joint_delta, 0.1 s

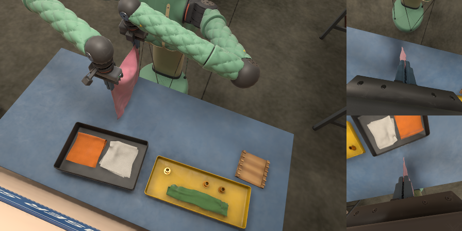R joints 118 24 -98 94 -64 92 69, 747 26 334, 0 0 -100, -1 -100 0, 2. L joints 108 34 -75 124 123 -101 96, 497 24 331, -13 0 -99, 0 100 0, 2. Torso joints 547. Base. Camera 1150 373 1089, -45 -8 -89, -35 93 9

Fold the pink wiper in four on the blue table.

R499502501504497497496498 L501499499499504499505498 B500500500
